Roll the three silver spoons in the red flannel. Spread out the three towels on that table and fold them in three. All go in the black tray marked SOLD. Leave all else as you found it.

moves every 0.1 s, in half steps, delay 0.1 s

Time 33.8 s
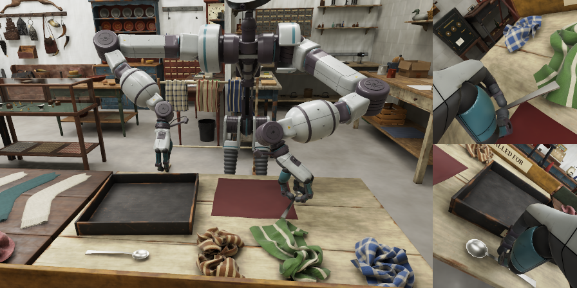C521 R442637539500600498490498401000t521551653i530565654m506564653e368513618 L566638471500600499416501554000t524455633i527431635m508445581e647559527

L474498533501530502500
R500498500t501503499i500497499m500499500 L474498533500530500500
L475500532500528500500e509488500
R500500500 L475500532503528501500
L475500532503528501500
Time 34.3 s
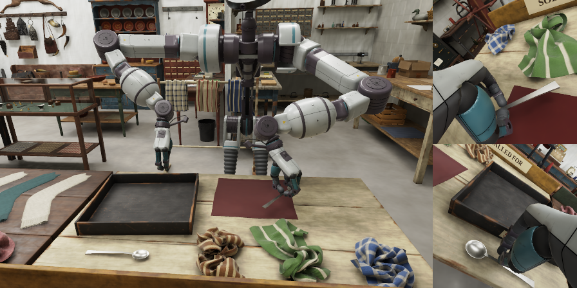C521 R442636539500600498490498401000t521551653i530566655m506564654e368513619 L559638480500600499434501576000t524455633i527431635m508445581e650558528

L475502535500530500500
L473504535500532500500
L470504539501534502500e510492502
L468504540501536502500e510490502
L469504542500536500500e508494503
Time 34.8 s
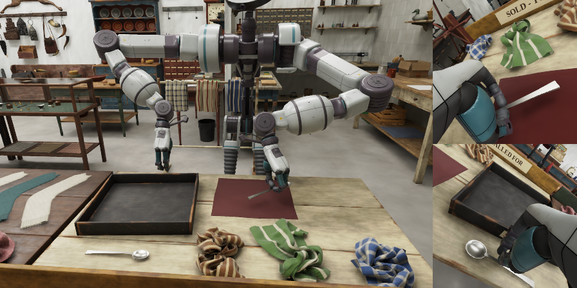C521 R442636539500600498490498401000t521551653i530566655m506564654e368513619 L551638489500600500459500591000t524455633i527431635m508445581e652556528

L471504541500534500500e506494504
L474508537501532502500e506496504
L475508535501530502500e506496504
L476508534501528502500e505498502
L477506531501526502500
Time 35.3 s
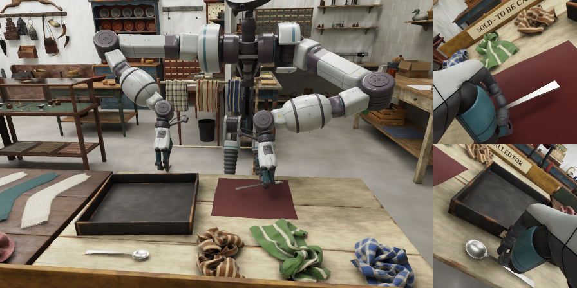C521 R442636539500600498490498401000t521551653i530566655m506564654e368513619 L544640500500600500490500599000t524455633i527431635m508445581e653555529

L482510527500522500500
L484506521500518500500
L488508517501512502500
L494510512501508502500
L498510505
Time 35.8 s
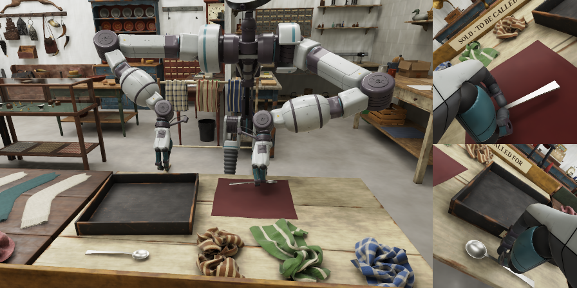C521 R442636539500600498490498401000t521551653i530566655m506564654e368513619 L539642507500600500509500600000t524455633i527431635m508445581e653555529

L499512503
L499514503
L499516503
L498514501e494502496
L498510501e494500496
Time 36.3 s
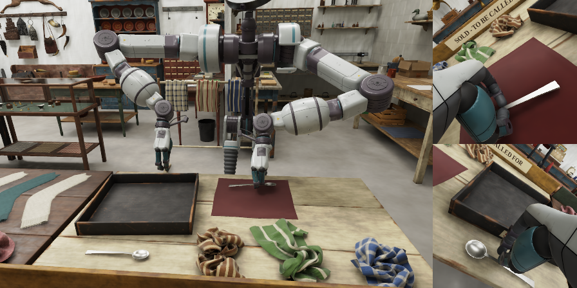C521 R442636539500600498490498401000t521551653i530566655m506564654e368513619 L538645508500600500511500599000t524455633i527431635m508445581e653558530

L500504500
hold
hold
hold
R501492502 L500502500
